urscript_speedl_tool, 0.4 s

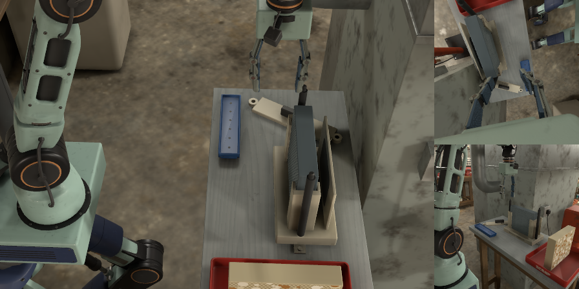R 117 762 853, 1 100 -1, -100 1 4, 70. Base. Camera 1032, 0 74 67, 100 0 0

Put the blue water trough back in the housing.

speedl(in_tool([-0.177, 0.133, 0.050, -0.01, -0.01, 0.00]), a=5)
rq_move(125)
set_base([0.000, 0.000, 0.000])
